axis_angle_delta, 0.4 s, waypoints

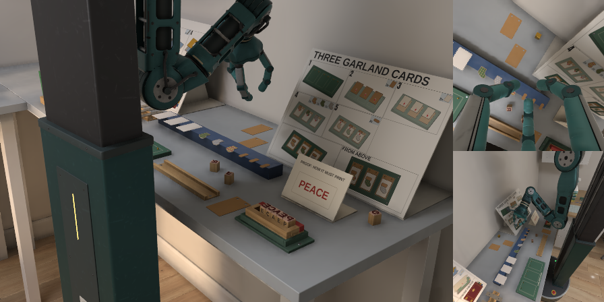R 337 28 1033, 34 3 -94, -4 -100 -5, 34, tips 0 -26 152, 22 13 153, -22 13 153. Base. Camera -609 -873 1406, 64 67 -38, 72 -69 0

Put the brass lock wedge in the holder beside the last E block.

position: 0.6 0.0 -0.3; rotation: 0.70 -0.71 0.07 0.5; gripper: 3.5; thumb: 0.0 0.0 0.0; index: 0.0 0.0 0.0; middle: 0.0 0.0 0.1
base: 2.6 0.0 0.5
